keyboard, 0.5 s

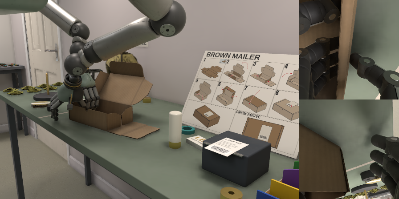R -321 294 999, -32 86 41, -92 -17 -36, 59, tips 0 -39 145, 23 38 146, 0 38 146, -23 38 146. L -262 292 1075, 8 100 -6, -79 10 60, 7, tips 0 9 143, 23 -15 146, 0 -16 145, -23 -16 146. Base. Camera 322, 0 23 97, 100 0 0

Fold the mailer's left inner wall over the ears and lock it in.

R> z3 L> z21 thumb 0 14 2 index 0 -7 1 middle 0 -7 1 ring 0 -8 1
